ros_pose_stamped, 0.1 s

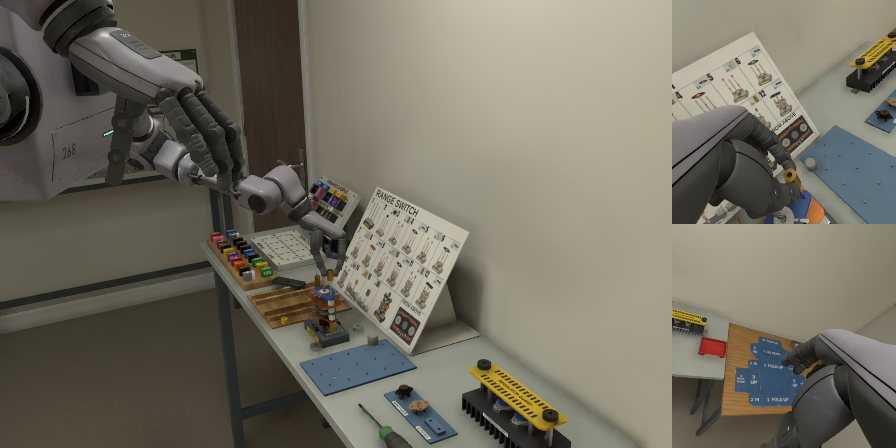R 325 -310 599, 0 0 -100, 100 0 0, 96, tips 15 -12 123, 26 105 124, 5 106 125, -16 106 122, -40 102 103. L 369 427 172, 3 -27 -96, -98 -20 3, 1, tips 14 -35 124, 21 -59 125, 5 -44 66, -12 -41 59, -27 -39 54. Base. Camera 554 -887 752, -12 94 -33, 99 11 -4
right_pose: {position: {x: 0.3252, y: -0.3102, z: 0.5989}, orientation: {x: -0.707, y: -0.707, z: 0.000, w: 0.000}}
right_gripper: {position: 0.0960}
right_thumb: {thumb_x: 0.0150, thumb_y: -0.0120, thumb_z: 0.1231}
right_index: {index_x: 0.0259, index_y: 0.1054, index_z: 0.1244}
right_middle: {middle_x: 0.0050, middle_y: 0.1063, middle_z: 0.1253}
right_ring: {ring_x: -0.0161, ring_y: 0.1062, ring_z: 0.1217}
right_little: {little_x: -0.0397, little_y: 0.1020, little_z: 0.1032}
left_pose: {position: {x: 0.3685, y: 0.4266, z: 0.1720}, orientation: {x: 0.768, y: -0.626, z: 0.095, w: 0.097}}
left_gripper: {position: 0.0012}
left_thumb: {thumb_x: 0.0144, thumb_y: -0.0354, thumb_z: 0.1241}
left_index: {index_x: 0.0215, index_y: -0.0586, index_z: 0.1253}
left_middle: {middle_x: 0.0050, middle_y: -0.0445, middle_z: 0.0663}
left_ring: {ring_x: -0.0116, ring_y: -0.0413, ring_z: 0.0585}
left_little: {little_x: -0.0273, little_y: -0.0385, little_z: 0.0540}
base: {forward: 0.0000, left: 0.0000, turn_left: 0.000}

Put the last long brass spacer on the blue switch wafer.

right_pose: {position: {x: 0.3251, y: -0.3105, z: 0.5987}, orientation: {x: -0.707, y: -0.707, z: 0.000, w: 0.000}}
left_pose: {position: {x: 0.3682, y: 0.4263, z: 0.1594}, orientation: {x: 0.768, y: -0.625, z: 0.095, w: 0.100}}
left_gripper: {position: 0.0002}
left_thumb: {thumb_x: 0.0159, thumb_y: -0.0410, thumb_z: 0.1225}
left_index: {index_x: 0.0215, index_y: -0.0539, index_z: 0.1238}
left_middle: {middle_x: 0.0050, middle_y: -0.0445, middle_z: 0.0662}
left_ring: {ring_x: -0.0114, ring_y: -0.0413, ring_z: 0.0592}
left_little: {little_x: -0.0271, little_y: -0.0386, little_z: 0.0539}
base: {forward: 0.0001, left: -0.0001, turn_left: 0.000}
